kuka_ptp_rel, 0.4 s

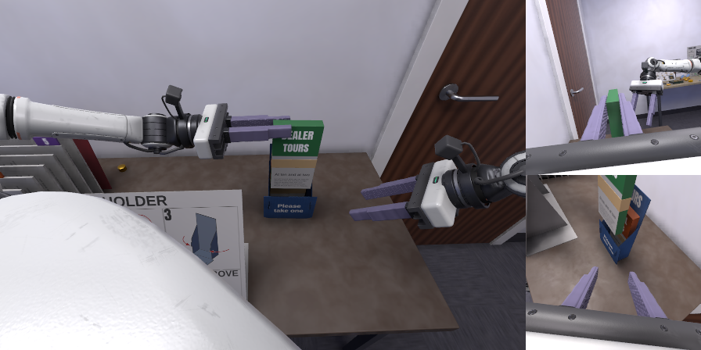R joints 66 15 -66 73 -88 68 -46, 521 91 928, -4 67 -74, 100 7 0, 60. L joints 65 94 -93 113 -149 -41 43, 468 276 1076, 64 -77 6, -77 -64 0, 22. Torso joints 370. Base. Head 40 45. Camera 132 52 1342, 54 45 -71, 64 -77 0

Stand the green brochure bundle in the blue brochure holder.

L: PTP_REL {A1 -3.07, A2 -4.59, A3 -2.13, A4 -6.23, A5 1.99, A6 -4.56, A7 -5.53}
L: GRIP(0.2)
